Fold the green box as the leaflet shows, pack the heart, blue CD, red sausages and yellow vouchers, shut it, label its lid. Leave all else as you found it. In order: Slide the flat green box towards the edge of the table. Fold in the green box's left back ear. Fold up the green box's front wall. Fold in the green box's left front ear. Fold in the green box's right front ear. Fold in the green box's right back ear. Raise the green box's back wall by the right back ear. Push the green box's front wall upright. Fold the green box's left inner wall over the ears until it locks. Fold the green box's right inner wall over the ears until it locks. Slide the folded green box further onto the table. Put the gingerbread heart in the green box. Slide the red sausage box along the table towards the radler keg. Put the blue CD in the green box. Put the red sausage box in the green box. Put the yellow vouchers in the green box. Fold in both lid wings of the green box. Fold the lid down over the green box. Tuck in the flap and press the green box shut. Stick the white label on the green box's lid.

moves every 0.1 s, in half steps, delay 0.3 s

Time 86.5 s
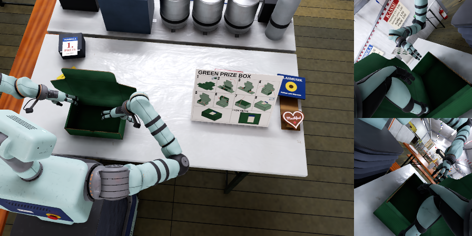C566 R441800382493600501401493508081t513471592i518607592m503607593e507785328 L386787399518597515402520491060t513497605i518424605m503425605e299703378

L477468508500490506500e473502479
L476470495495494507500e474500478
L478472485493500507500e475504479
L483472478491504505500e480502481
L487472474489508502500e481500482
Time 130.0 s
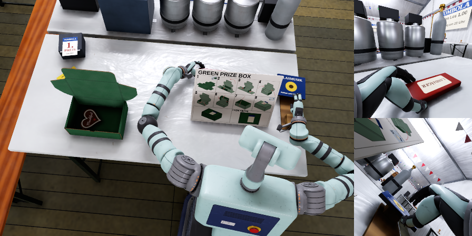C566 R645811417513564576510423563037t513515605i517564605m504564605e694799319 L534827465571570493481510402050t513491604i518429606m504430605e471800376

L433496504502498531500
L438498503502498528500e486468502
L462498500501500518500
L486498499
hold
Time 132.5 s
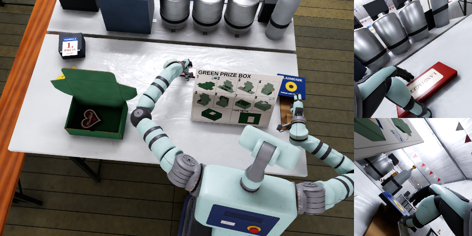C566 R645811417513564575510423564037t513515605i517564605m504564605e694799319 L523827464527596497483501401075t513504605i518418606m503416605e468785379

Lm500501500
hold
Lt500498500i500502500m500503500
Lt500495500i500504500m500505500
Lm500505500
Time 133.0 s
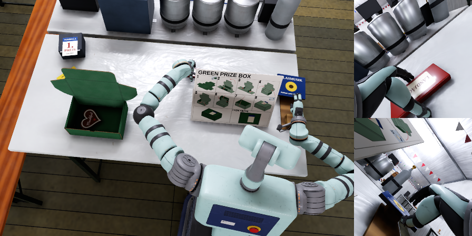C566 R645811417513564576510423564037t513515605i517564605m504564605e694799319 L526827464520598497485500401074t513504605i518418606m503418605e470784381

Lt500496500i500503500m500505500
Lt500496500i500503500m500505500
Lt500496500i500503500m500505500
Lt500496500i500503500m500505500
Lt500496500i500503500m500505500
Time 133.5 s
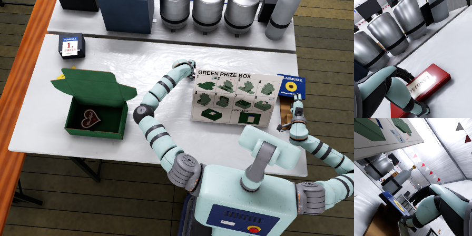C566 R645811417513564575510423564037t513515605i517564605m504564605e694799319 L526827464521598497485500401063t513498605i517423606m504423605e470784381

Lt500496500i500504500m500505500
Lt500496500m500505500
Lt500501500i500504500m500500501
hold
Lt500497500i501500500m500501500
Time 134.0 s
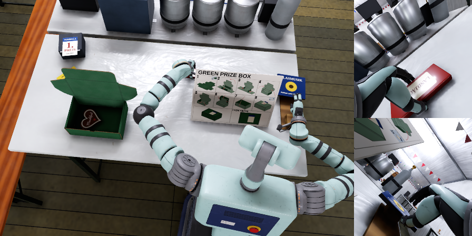C566 R645811417513564575510423564037t513515605i517564605m504564605e694799319 L526827464521598497485500401053t513493605i517427606m504428605e470784381

Lt500492500i500501500m500502500
Lt500487499i500504500m500504499
Li500506499
Li500507499m500506499
Lt501490499
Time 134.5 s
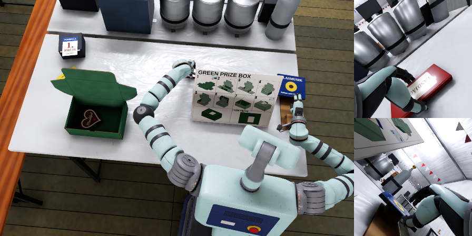C566 R645811417513564575510423564037t513515605i517564605m504564605e694799319 L526827464521598497485500401051t513492605i518428606m504428605e470784381

hold
L500498497
hold
hold
hold
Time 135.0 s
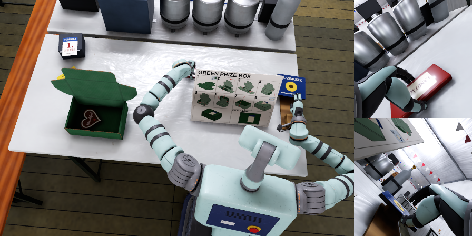C566 R645811417513564575510423564037t513515605i517564605m504564605e694799319 L526827464521598497485500401050t513492604i518429605m504429605e470784381

hold
L500486497
L496472498
L475454499
L451442497
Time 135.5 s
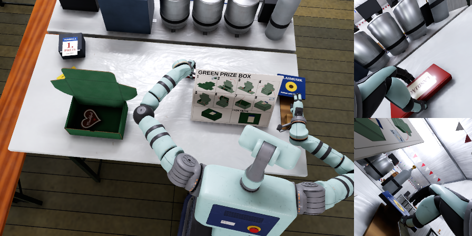C566 R645811417513564575510423564037t513515605i517564605m504564605e694799319 L526827463520598497485500401050t513492604i518429605m504429605e470784381

L440438490500498500500
L437442485
L439444475500496500500
L442446464500494500500
L454450450
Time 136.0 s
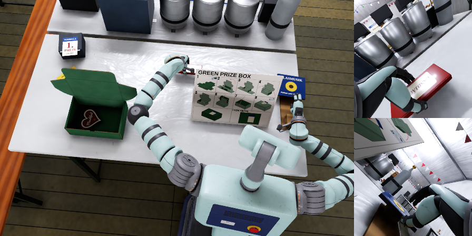C566 R645811417513564576510423563037t513515605i517564605m504564605e694799319 L515814463521598497486500401050t513492604i518429605m504430605e464778378

L466454436499496499500
L476456427499496499500
L482460424499496501500
L485464422
L488466422496498498500
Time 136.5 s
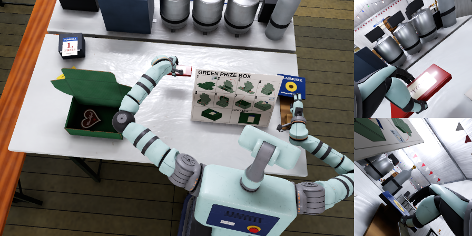C566 R645811417513564576510423563037t513515605i517564605m504564605e694799319 L502800448521598499490501400050t513492604i518429605m504430605e450765362

L491468419493500498500
L492470418492502500500
L493472419490502501500
L495474423492502500500
L496484452494502500500
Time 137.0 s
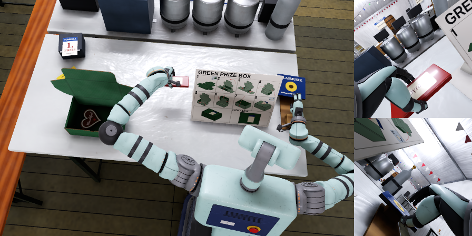C566 R645811417513564576510423563037t513515605i517564605m504564605e694799319 L498792427521598495491497400050t513492604i518429605m504430605e444748344

L498492483
hold
hold
R502514511
R505530523 L500496494
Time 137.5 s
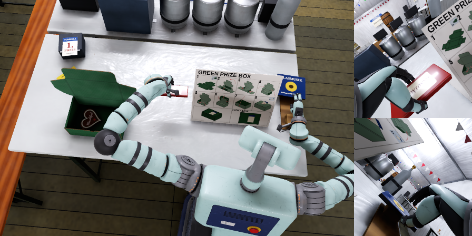C566 R645811417513564575510423564037t513515605i517564605m504564605e694799319 L498789416520598491490493401050t513492604i518429605m504430605e445739335

R507534531
R507528537
R507514543e486504529
R507502543e487496531
R505498526
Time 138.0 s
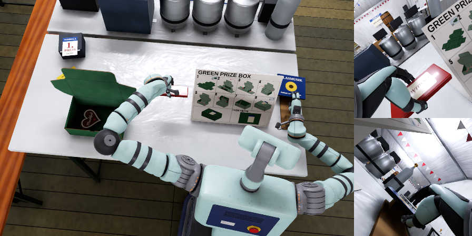C566 R646818423513564575510423564037t513515605i517564605m504564605e692802321 L498789416520598491490493401050t513492604i518429605m504430605e445739335

R503496506
hold
hold
hold
hold
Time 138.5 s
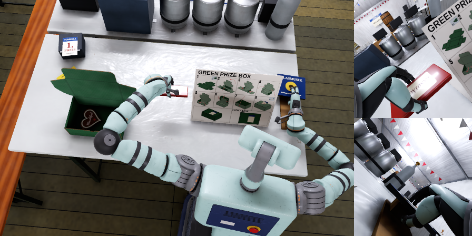C566 R647819430513564575510423564037t513515605i517564605m504564605e689803326 L498789416520598491490493401050t513492604i518429605m504430605e445739335

R500494497t500506500i500495500m500495500
R500492497
R501492499i500495500m500495500
R501492499t500505500i500495500m500495500
R501492499t500505500i500495500m500495500
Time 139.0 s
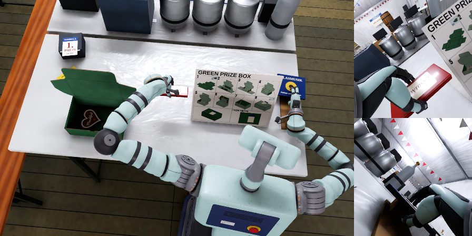C566 R647819430513564575510423564029t513519605i517560605m504560605e689802326 L498789416520598491490493401050t513492604i518429605m504430605e445739335

R500492497t500505500i500495500m500495500
R500492497t500505500i500495500m500495500
R500492497t499500500i500495500m500495500
R500492497t500505498i500498499m500499499
R501492499t501513496i500494498m500497498
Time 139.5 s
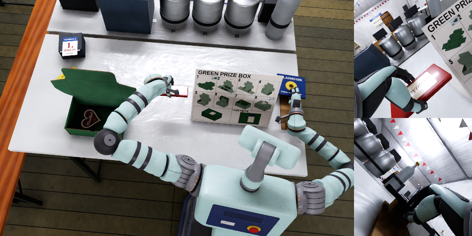C566 R648818430513564576510423564018t513524605i517554605m504555605e690802326 L498789416520598491490493401050t513492604i518429605m504430605e445739335

Rt502521493i500490496m500495497
R500494497i500488495m500493497
Ri499487495m500491496
Rt501514495
hold
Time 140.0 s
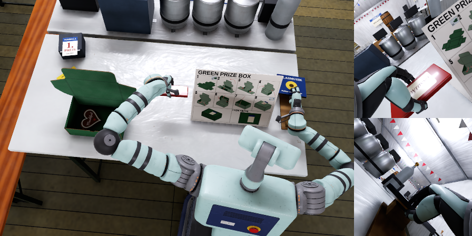C566 R648816430513564576510423563011t513530603i518552605m504554605e690801327 L498789416520598491490493401050t513492604i518429605m504430605e445739335

hold
R501488499
R501476499
R500454497
R500434497e509466513
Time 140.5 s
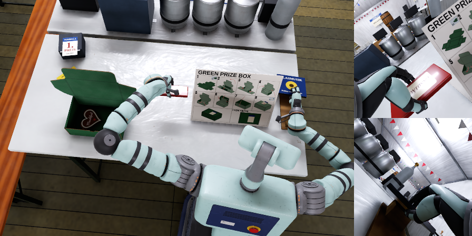C566 R648816430513564576510423563010t513530603i517551605m503553605e690801327 L498789416520598491490493401050t513492604i518429605m504430605e445739335

R500426497t502515494m500495498e511458515
R500430497e507464513
R500454497e501480507
Re498494504
hold
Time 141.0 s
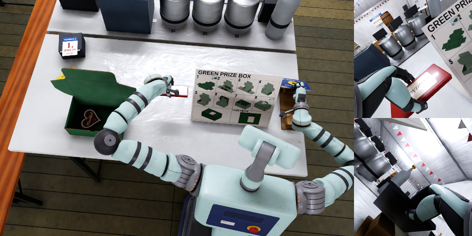C566 R647800430513564575510424564006t513532603i517549604m503550604e692793329 L498789416520598491490493401050t513492604i518429605m504430605e445739335

hold
hold
R500498497
Re494498500 L500498497e494506511
Re492492497 Le492502512
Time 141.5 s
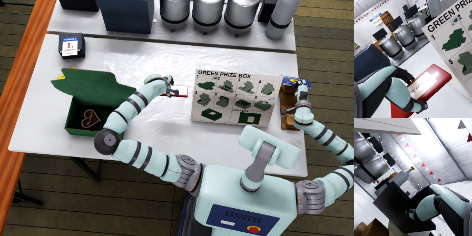C566 R648799430513564575510424564006t513532603i517550604m503550604e693792329 L498789416520598491490493401050t513492604i518429605m504430605e445739335

R500498497e489486494 Le494496514
R500502497e486486494 Le492494515
Re485482492 Le492490515
Re483478491 Le495490515
Rt501513495i500489496e481478491 Le495490515
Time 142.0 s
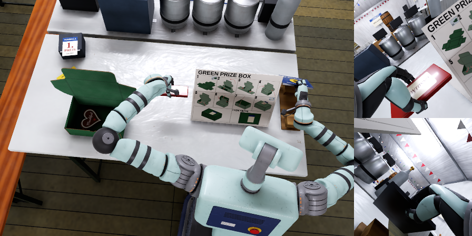C566 R647798430513564576510423563006t513532603i517550604m503550604e691789327 L498789416520598491490493401050t513492604i518429605m504430605e443737336

Re479476489 L500500497e494490514
Re479474489 Le495490513
Re479476492 Le498490513
Re480476494 Le500490511
R501498499e480476494 L501496499e500490508
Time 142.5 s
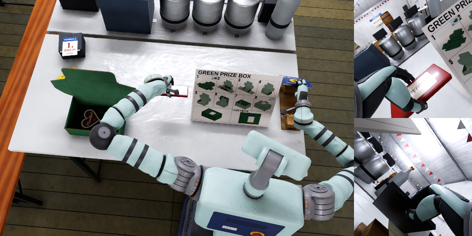C566 R648799430513564576510423563006t513532603i518550604m503550604e686782324 L498789416520597491490493401050t513492604i518429605m504430605e442733338

Re482478495 Le501492507
R500496497e483482496 L500494497e501492507
R502496496e486484497 Le501494504
R500494497e487486498 Le501496504
Re492490500
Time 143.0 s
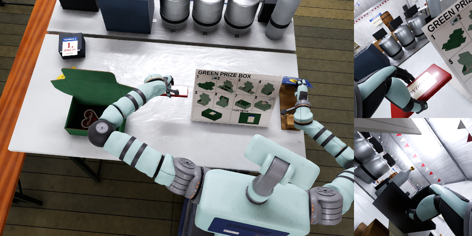C566 R648799431513564575510423564006t513532603i518550604m503550604e681776322 L498789416520597491490493401050t513492604i518429605m504430605e441729339

R500494497 L500494497
hold
hold
hold
hold
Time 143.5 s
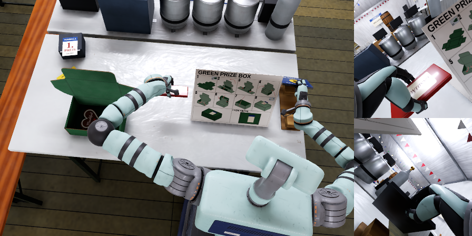C566 R647799430513564575510424564006t513532603i518550604m503550604e680773321 L498789416520598491490493401050t513492604i518429605m504430605e441728339

R503474456499486499500 L503478465496500501500
R506456415496472498500 L507462434491502502500
R508448400496466498500e570426422 L510454420490502504500
R508448400497464497500e560418423 L513454420488502505500
R507450404497464497500e550416421 L520458424487502504500
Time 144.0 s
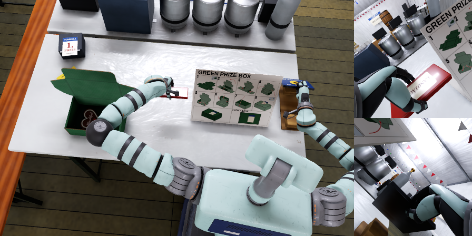C566 R648796425508565575505424565006t513532603i518550604m503550604e683771318 L498787412520597489490490401050t513492604i518429605m504430605e441726338

R503452405494464497500e539420418 L526464427486504502500
R492452409494464497500e527426420 L533464429486504502500
R481454414494462497500 L534466433487502504500
R455462427494462497500t501512496i499488495m501494498 L522478456
R427470442494464497500
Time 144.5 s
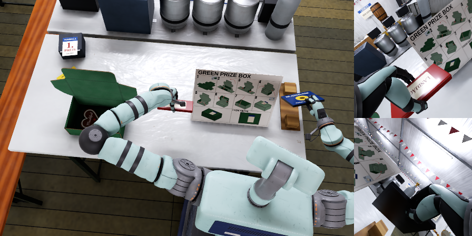C566 R648783398486568572481427566006t513532603i518550604m503550604e699750296 L503777391516596478488480403050t513492604i518429605m504430605e440715328

R413474453494464497500
R407476455494462497500t501514495i500488495m500494498 L499496501
R406474456494462497500
R406474456494462497500
R403480459496464498500
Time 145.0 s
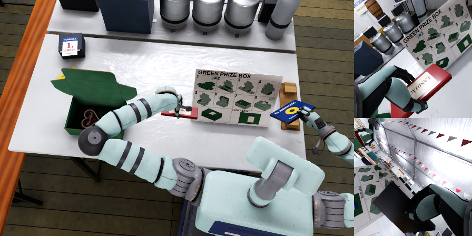C566 R629775380464573558455432558006t513531603i517549604m504550604e701738288 L507774384514595473488475404050t513492604i518429605m504430605e440713327

R398488469496464498500
R397498483494466497500
R396506493494466497500
R394510497496468496500
R395510498497470497500
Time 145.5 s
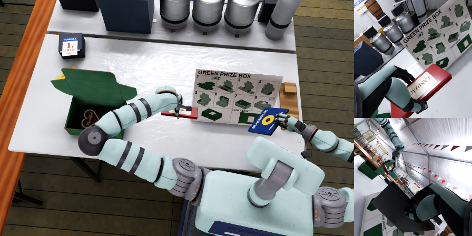C566 R602772371450577540437436544006t513531603i517549604m504550605e697733306 L507774384514595473488475404050t513492604i518429605m504430605e440712327

R397510497496470498500
R397510497494468497500
R397508497496468496500
R402508497497472497500
R441504498499484499500
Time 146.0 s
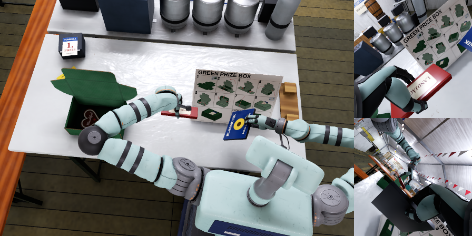C566 R573777371443580521425440526006t513531603i517549604m504550605e682734335 L507774384514595473488475404050t513492604i518429605m504430605e440712327

R482498498
hold
hold
hold
hold
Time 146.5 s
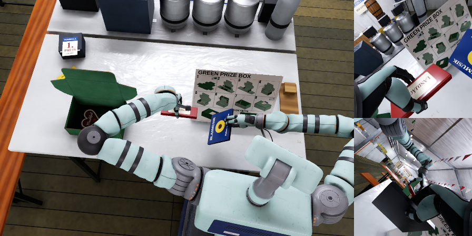C566 R559778370443581512421441516006t513531603i517549604m504550605e670734345 L507774384514595473488475404050t513492604i518429605m504430605e440712327

B500503500
R500496497 B499511501
B499524503
B498536504
B498546505
